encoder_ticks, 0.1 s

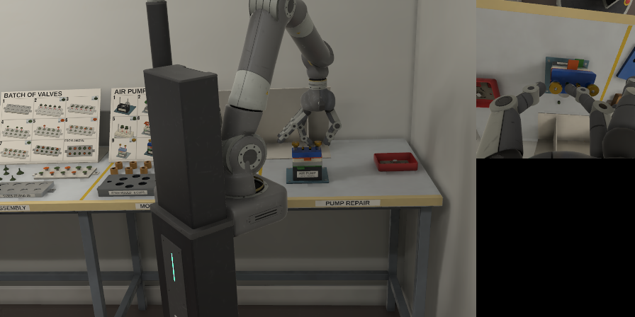R joints 6 15 32 113 -27 65 -131, 490 174 942, -1 0 -100, -80 60 0, 36, tips 0 -31 176, 30 125 157, 0 28 178, -30 122 159. Torso joints 662. Base. Camera -698 -1167 1521, 51 79 -33, 83 -56 -5
2121,2216,2413,3334,1740,2785,563,36,0,-31,176,30,125,157,0,28,178,-30,122,159,662,0,0,2048

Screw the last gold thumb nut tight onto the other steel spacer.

2121,2216,2413,3334,1741,2785,563,28,0,-26,176,30,125,157,0,22,178,-30,125,157,662,0,0,2048
